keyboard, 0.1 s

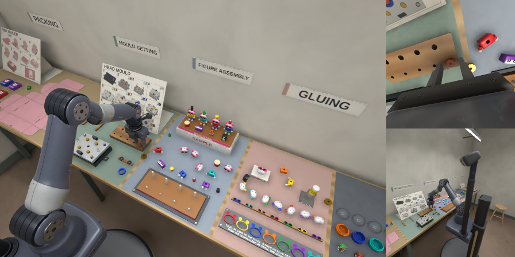R -271 891 709, 0 100 0, 89 0 -46, 40. Base. Camera 1736, 0 74 67, 100 0 0

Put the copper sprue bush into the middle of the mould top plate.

> f2
